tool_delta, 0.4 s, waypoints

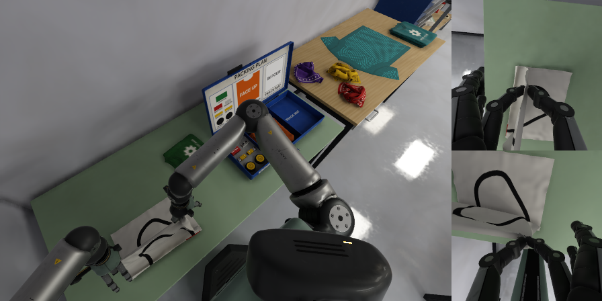R -153 852 210, -10 99 -7, 62 12 77, 0, tips 0 -9 145, 23 78 145, 0 3 148, -23 77 145. L -384 851 31, -14 98 -13, -66 1 75, 0, tips 0 10 146, 23 -78 145, 0 -7 148, -23 -77 145. Base. Camera 1053, 2 85 52, 100 -3 0

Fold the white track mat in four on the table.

R466490467503488500500t500517492i500500500m500474484r500500500 L506463468512498500500t500481491i500500500m500529483r500500500 B500500500
